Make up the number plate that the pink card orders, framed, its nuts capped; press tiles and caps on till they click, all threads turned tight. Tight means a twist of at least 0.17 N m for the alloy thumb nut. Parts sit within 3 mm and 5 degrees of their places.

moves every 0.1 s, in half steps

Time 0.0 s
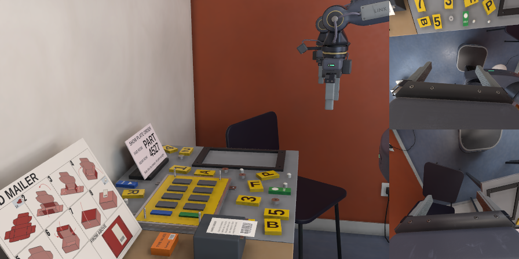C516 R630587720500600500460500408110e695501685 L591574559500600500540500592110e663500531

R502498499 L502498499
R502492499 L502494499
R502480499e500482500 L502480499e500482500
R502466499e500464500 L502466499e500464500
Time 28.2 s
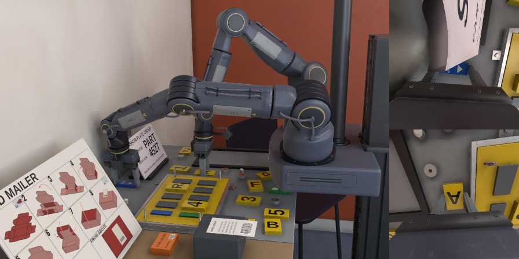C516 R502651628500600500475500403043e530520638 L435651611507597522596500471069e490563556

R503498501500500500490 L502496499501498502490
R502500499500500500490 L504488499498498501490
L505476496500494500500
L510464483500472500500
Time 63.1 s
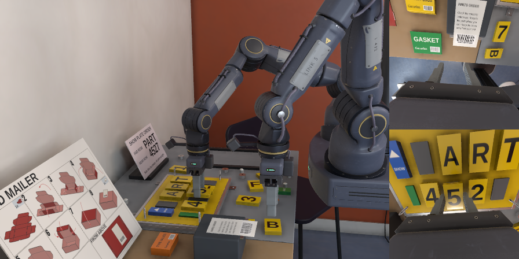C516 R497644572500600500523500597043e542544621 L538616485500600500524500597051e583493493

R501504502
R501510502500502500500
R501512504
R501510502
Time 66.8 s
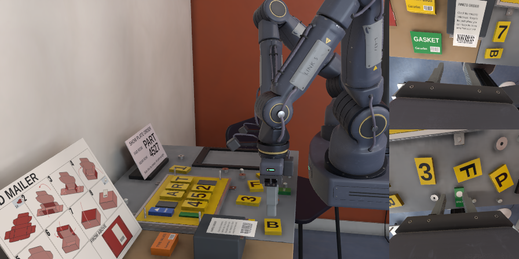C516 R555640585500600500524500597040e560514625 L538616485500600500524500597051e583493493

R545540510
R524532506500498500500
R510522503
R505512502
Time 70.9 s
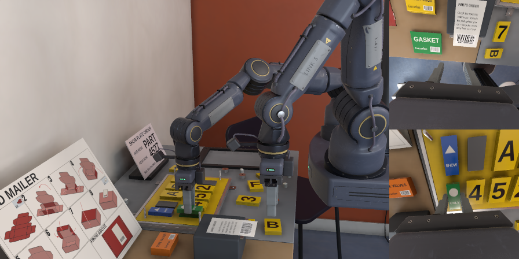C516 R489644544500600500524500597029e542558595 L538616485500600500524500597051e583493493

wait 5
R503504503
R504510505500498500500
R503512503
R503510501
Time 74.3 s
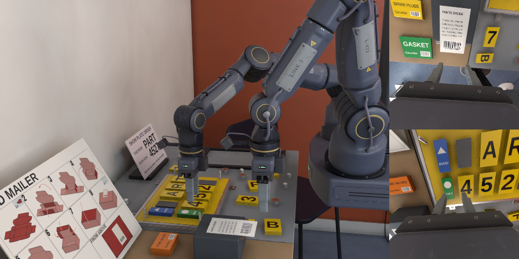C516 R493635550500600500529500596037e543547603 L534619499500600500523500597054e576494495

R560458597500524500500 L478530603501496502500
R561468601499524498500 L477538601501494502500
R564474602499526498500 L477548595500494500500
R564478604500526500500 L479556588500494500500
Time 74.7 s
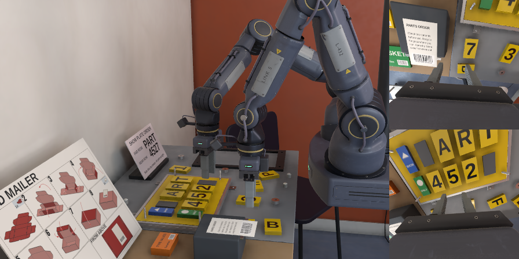C516 R506627571499600500546501589037e549529624 L529628520500600499520501598054e559498505

R564480604500524500500 L484564573
R566480603501522497500 L490568556501496502500
R564482602501522497500 L495562532
R564486602500522500500 L498550516
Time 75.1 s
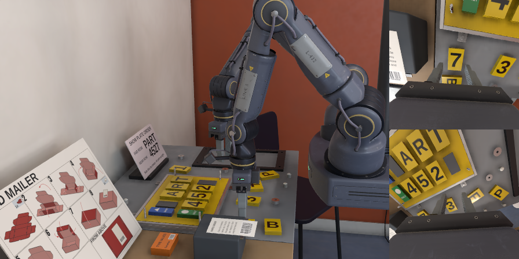C516 R519623593500600500561500579037e561516640 L526642533500600499517501599054e543508520

R564486604500522500500 L500536506
R564486602501520497500 L501520502
R563488600501518497500 L502508499
R564490604500518500500
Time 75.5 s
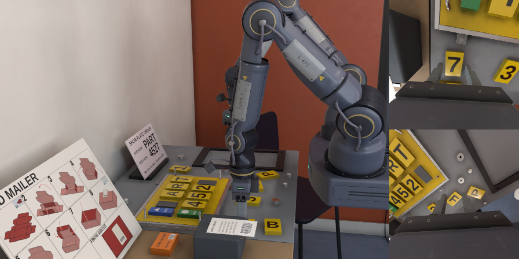C516 R533620616500600500573500569037e576508653 L526648533500600500517500599054e538512524

R564490602500516500500
R563490600502516499500
R564490602502516499500
R564490602500512500500
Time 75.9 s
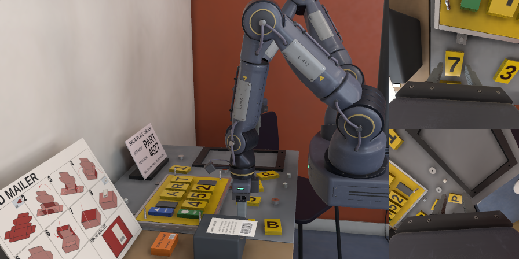C516 R547619638500600500581500559037e595502660 L526648533500600500517500599054e538512524

R564490602500510500500
R563490600502510499500
R559492595502508499500
R554492588500506500500
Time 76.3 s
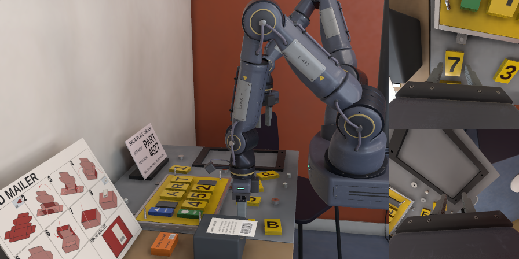C516 R558617657499600500584500554037e611498662 L526648533500600500517500599054e538512524

R546494574
R537494556502502499500
R525496537
R515498522
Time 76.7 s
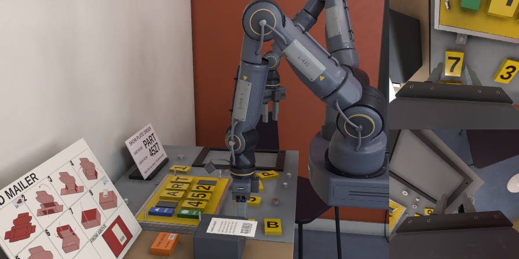C516 R568616672500600500586500552037e617497661 L526648533500600500517500599054e538512524

R508498510
hold
hold
hold
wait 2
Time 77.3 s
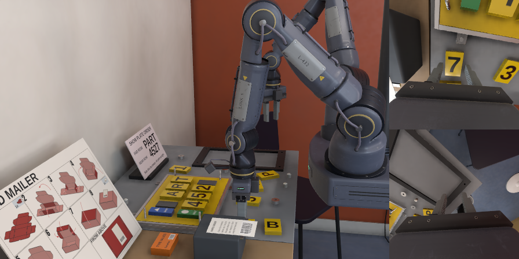C516 R568616674500600500586500552037e617497661 L526648533500600500517500599054e538512524

R499500496 L501500497
hold
L499500498
hold
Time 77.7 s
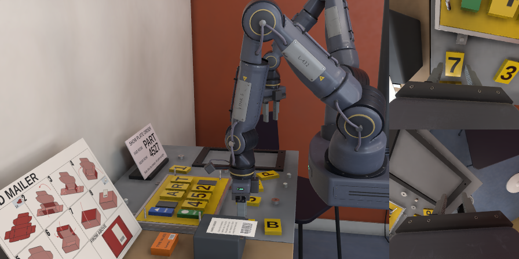C516 R568616673500600500586500552037e617497661 L526648533500600500517500599054e538512524

hold
L501504497
L499510498
L499514498
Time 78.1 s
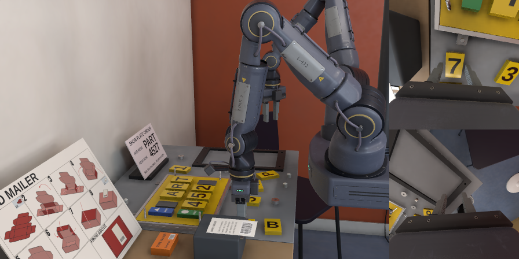C516 R568616673500600500586500552037e617497661 L525649533500600500517500599054e537513524

L500514500
L500508500
L502504499502500499460
L502502499502500499460
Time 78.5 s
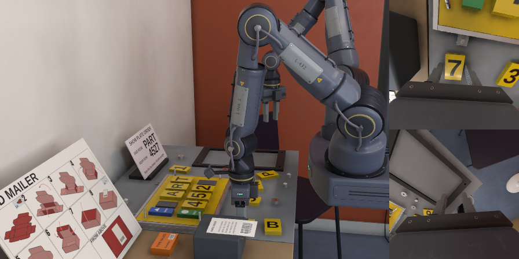C516 R568616674500600500586500552037e617497661 L525651533500600500517500599054e535515525

L502500499500500500460
hold
hold
L501498497501500502460
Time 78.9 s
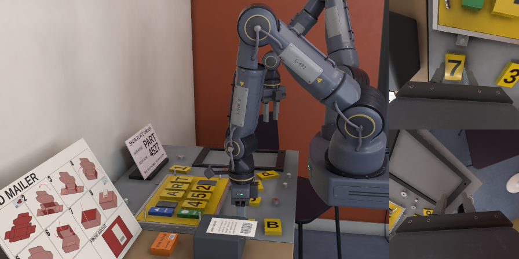C516 R568616674500600500586500552037e617497661 L525651533500600500517500599043e535515525

L501498497501500502490
L500488500500500500490
L500478506500500500490
L494464524
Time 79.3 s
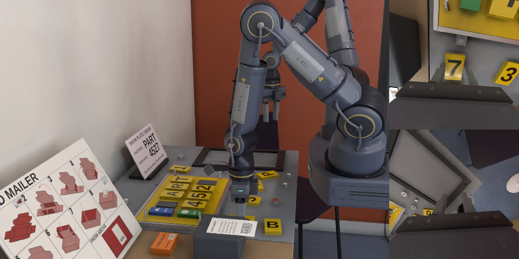C516 R568616673500600500586500552037e617497661 L525648534500600500517500599043e537513524

L486456546500502500500
L477456573
L472464593500502500500
L467474603500504500500
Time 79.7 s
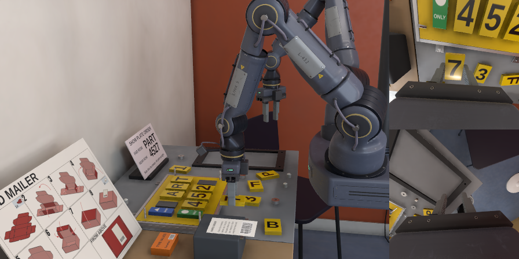C516 R568616674500600500586500552037e617497661 L520640551500600500518500598043e542509529

L468482605
L468488605502502499500
L467494608502504499500
L465498608
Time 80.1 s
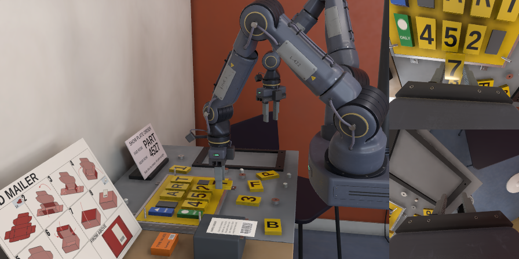C516 R568616674500600500586500552037e617497661 L512638575501600500521500598043e540513540

L468502605501504502500
L470506598
L472510588
L478516569501502502500
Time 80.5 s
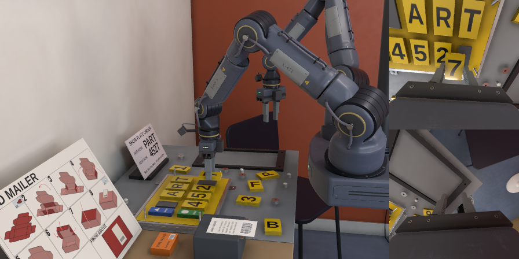C516 R568616674500600500586500552037e617497661 L506639594500600500522500597043e538521553

L485518549
L492518529
L496516512
L500510500
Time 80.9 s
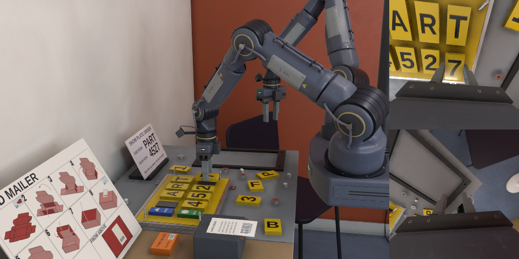C516 R568616674500600500586500552037e617497661 L504644601500600500523500597043e537527559

hold
hold
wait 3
L499496498
hold
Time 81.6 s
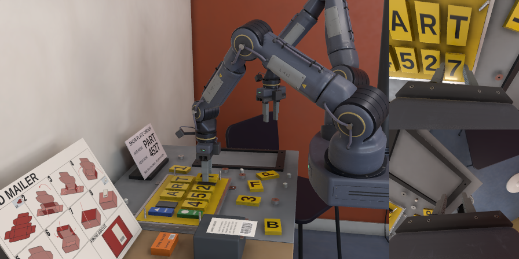C516 R568616674500600500586500552037e617497661 L503644601500600500523500597043e536527559

L501498497
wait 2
L501504497
L499512498502500499500
L499514498
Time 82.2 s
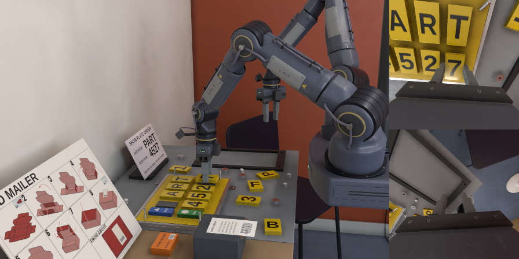C516 R568616674500600500586500552037e617497661 L503645601500600500523500597043e536528559

L502510499
L502508499
L501508497
L501510497
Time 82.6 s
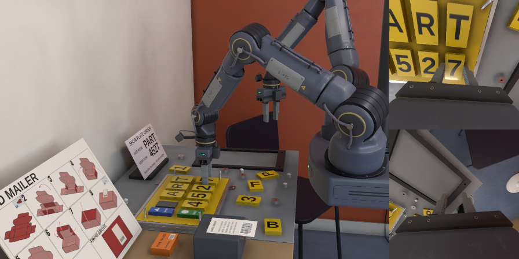C516 R568616674500600500586500552037e617497661 L503647601500600500523500597043e535530559

L501512497500500500500
L501516497
L501522497
L501528497
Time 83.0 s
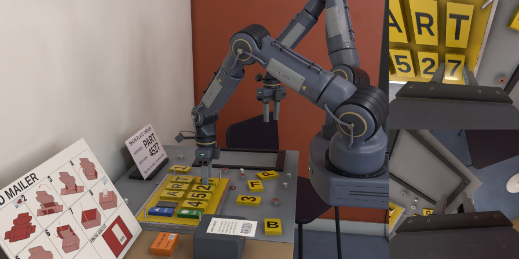C516 R568616674500600500586500552037e617497661 L503647601500600500523500597043e535530560

L501532497
L501532497
hold
hold
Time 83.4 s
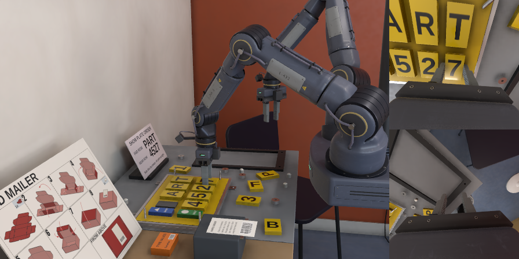C516 R569616673500600500586500552037e617497661 L503648601500600500523500597043e535531560

L501516497
L501502497500500500510e497500493
L501498497500500500508
hold
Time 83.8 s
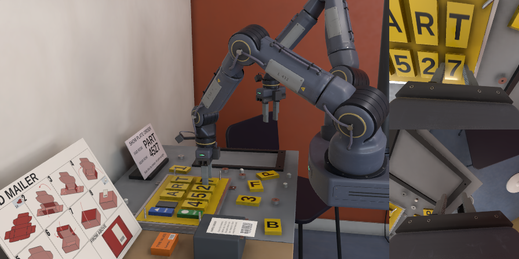C516 R568616674500600500586500551037e617497661 L503648601500600500523500597043e535530559

R504496499500500500500
hold
hold
L504496499
L502486499
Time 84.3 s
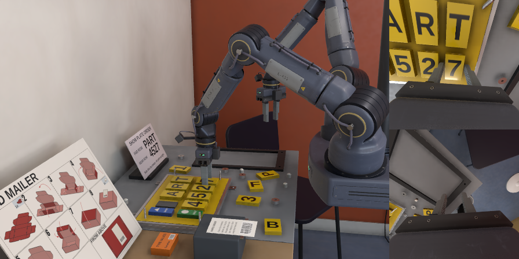C516 R568616674500600500586500552037e617497661 L503647601500600500523500597051e535530559

L504474499500500500503
L516456502500496500500
L533444508500490500500
L566450519500480500500
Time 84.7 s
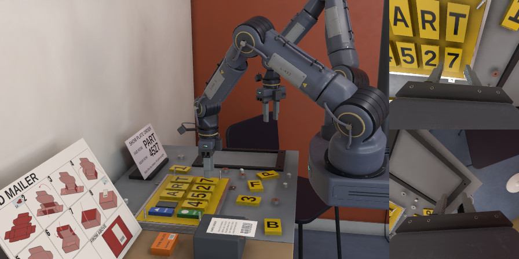C516 R568616674500600500586500552037e617497661 L507639602500600500520500598054e539524558

L595470529500470500500
L608486535500466500500
L613496537500466500500
L613504535500466500500
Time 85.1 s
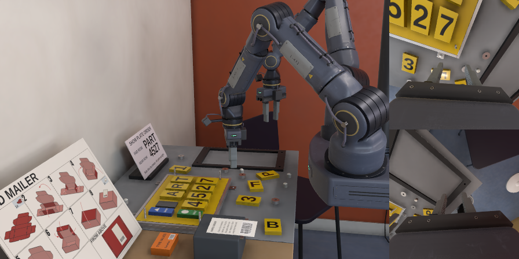C516 R568616674500600500586500551037e617497661 L529635610500600500496500600054e552515566

L613514535500466500500
L603524533502468499500
L591532529502472499500
L568538520500480500500
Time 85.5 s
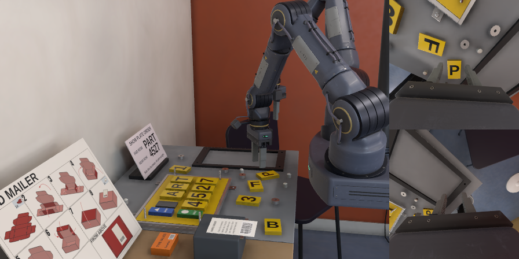C516 R568616674500600500586500552037e617497661 L551640617500600500473500596054e567515577

L546540512500486500500
L524534506
L509522501
L502510499
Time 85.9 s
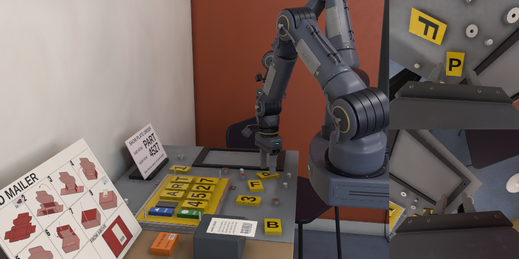C516 R568616674500600500586500552037e617497661 L557647619499600500467500594054e571520583

L501502497
hold
hold
L499506498
L500512500
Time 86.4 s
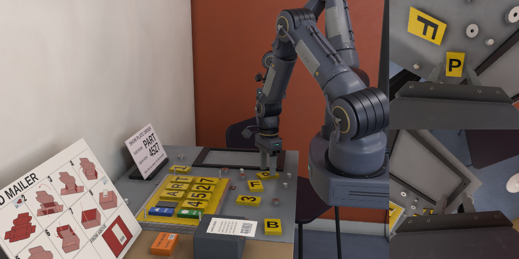C516 R568616674500600500586500552037e617497661 L557648619500600500467500594054e570521584

L500514500
L500510500
L501508497
L501504497500500500460
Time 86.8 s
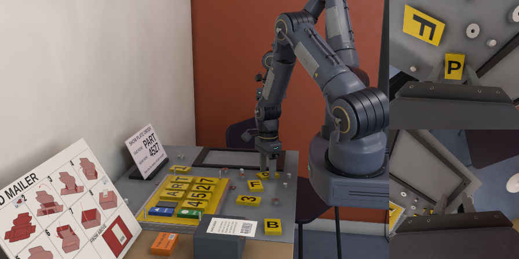C516 R568616674500600500586500552037e617497661 L557651619500600500467500594054e570523585

L501502497499500498460
L502500499500500500460
L502498499500500500460
L501498497500500500490
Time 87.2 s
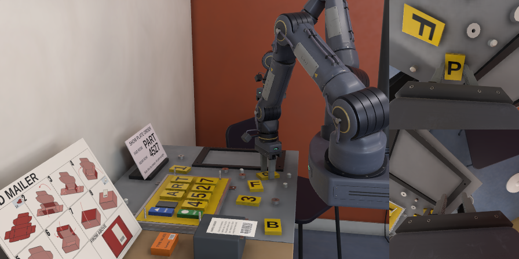C516 R568616674500600500586500552037e617497661 L557651619500600500467500594043e569523585

L499498498502500499490
L499496498502500499490
L501488497
L498476494500502500500
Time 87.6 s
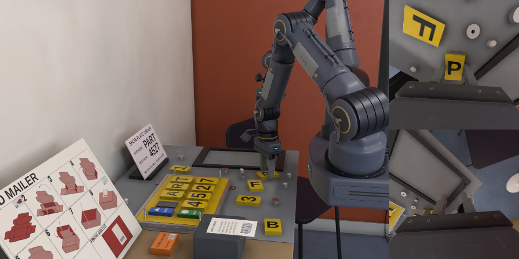C516 R568616674500600500586500552037e617497661 L557650619501600500467500594043e569522584

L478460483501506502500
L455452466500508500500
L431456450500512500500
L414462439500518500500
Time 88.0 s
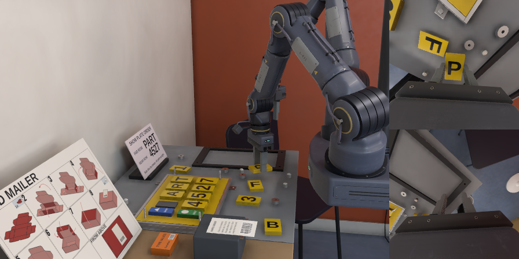C516 R568616674500600500586500552037e617497661 L547641613500600501473499596043e563516575

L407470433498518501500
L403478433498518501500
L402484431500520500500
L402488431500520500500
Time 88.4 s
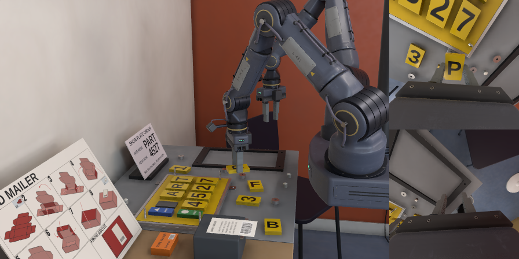C516 R568616674500600500586500552037e617497661 L526636599501600500487500599044e550513561

L401490429501518502500e443512432
L402494431501518502500
L403498433500520500500
L403500433500520500500
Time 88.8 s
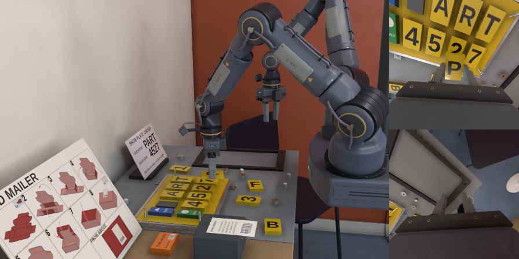C516 R568616674500600500586500552037e617497661 L505635584501600500502500600043e539517547

L401504429501520502500
L405508432501518502500
L410512436498518501500
L416516440498516501500
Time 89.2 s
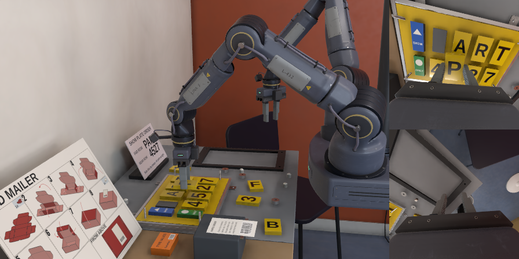C516 R568616674500600500586500552037e617497661 L484637570501600500516500599043e530525536

L432520452501514502500
L452524465501510502500
L473524481
L491518493500502500500
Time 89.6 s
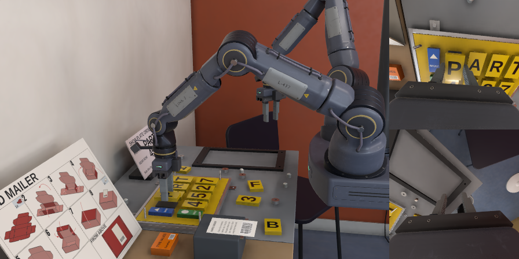C516 R568616674500600500586500552037e617497661 L472642562500600500523500597043e524533532

L499510498
hold
hold
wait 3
L504498500
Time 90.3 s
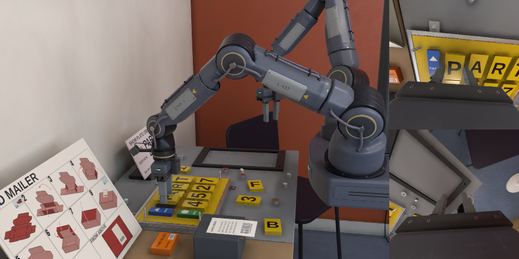C516 R568616674500600500586500552037e617497661 L472644562501600500524500597043e523534532

hold
L502498499
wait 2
L499506498
L497512499
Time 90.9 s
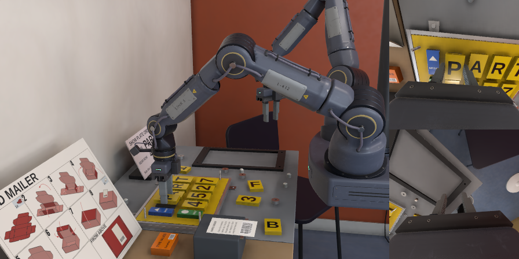C516 R568616674500600500586500552037e617497661 L472644562501600500524500597043e523534532

L499512498
L502510499
L502508499
L502506499
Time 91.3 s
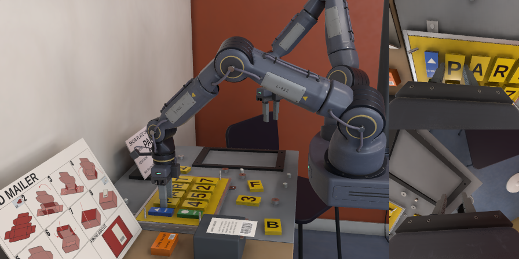C516 R568616674500600500586500552037e617497661 L472647562501600500524500597043e522536533

L502508499
L502512499
L502516499
L501522497
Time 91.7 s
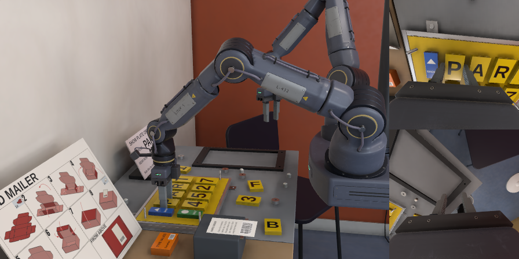C516 R569616674500600500586500552037e617497661 L472647562500600500524500597043e522537533

L501528497
L501534497
hold
hold
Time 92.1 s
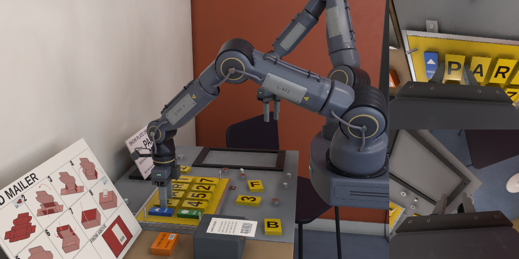C516 R569616674500600500586500552037e617497661 L472648562500600500524500597043e522538533

hold
L502516499
L502502499501500502510
L502500499500500500508
hold
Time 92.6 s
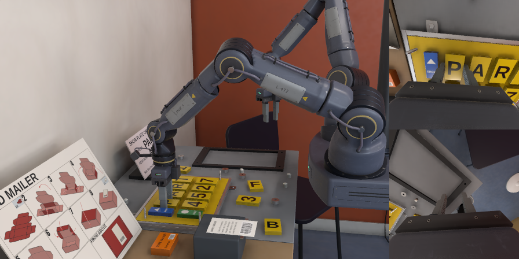C516 R568616674500600500586500552037e617497661 L472648562501600500524500597043e522537533

hold
R503500497500500500495 L502496499
R497506488500502500500 L502486499
R493514477500508500500 L505472496
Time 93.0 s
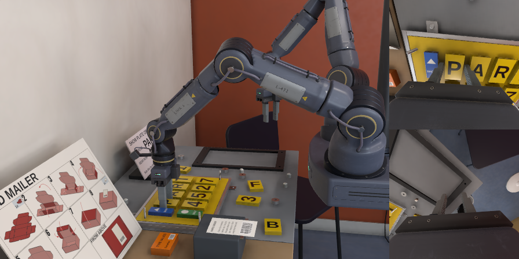C516 R568616673500600500586500551037e617497661 L472647562500600500524500597051e523536533

R486528458500530500500 L518454486
R477540442500554500500 L535442473
R475542437500574500500 L556442457
R476542439500590500500 L575446445
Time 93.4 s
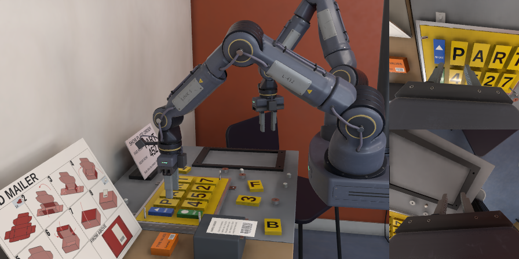C516 R563624662500600500599500517032e607500663 L479636557500600500524500597051e529524527

R478538444501596502500 L587452436
R480536448501600502500 L591456432500500500500
R483534451500604500500 L594462429
R483532457500600500500 L593466431
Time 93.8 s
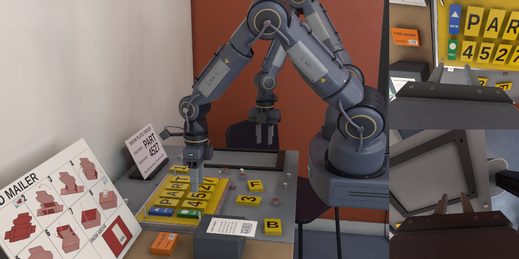C516 R559633651500600500584500446032e591503658 L498626543500600500524500597051e542508516

R484532459500600500500 L595468430
R485532461500602500500 L595470430
R486532465501596502500 L588472435
R487530466501590502500 L584474439
